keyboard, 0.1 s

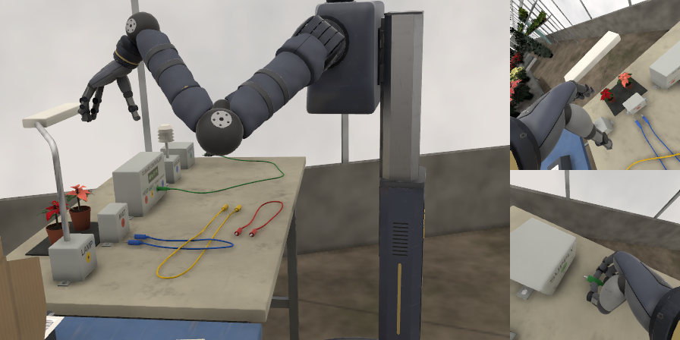R -195 539 2153, -34 94 -9, 14 14 98, 2, tips 19 34 106, 19 56 107, 6 45 62, -10 43 55, -22 42 51. L -342 234 1380, 0 100 0, 96 0 -29, 96, tips 15 12 123, 21 -106 124, 4 -106 125, -13 -107 122, -28 -104 102. Base. Camera 571, -1 27 96, 100 4 0

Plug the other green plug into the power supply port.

R> x1 thumb 0 -4 2 index -1 4 2
